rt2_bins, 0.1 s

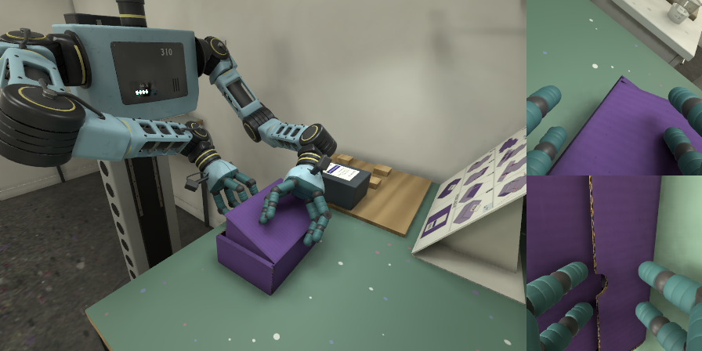R 460 -18 65, 80 3 -60, -60 -3 -80, 37, tips 19 -28 131, 19 26 131, -19 26 131, -19 -26 131. L 597 -44 103, 26 -84 -48, -78 -47 41, 80, tips 18 49 131, 19 -48 131, -19 -48 131, -19 50 131. Base. Camera 804 -395 416, -55 70 -45, 78 63 3

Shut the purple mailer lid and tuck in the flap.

0 120 127 135 128 128 128 163 128 128 128 128 128 128 128 128 128 128 128 128 126 128 127 128 117 128 71 128 128 128 128 128 128 128 128 128 128 128 128 128 128 128
